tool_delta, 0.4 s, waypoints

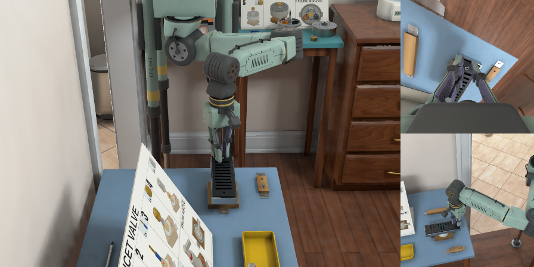R 46 764 1205, 0 100 0, 91 0 42, 16. Base. Camera 1674, -1 51 86, 100 1 0

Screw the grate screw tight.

R498494500500500396501 B500500500
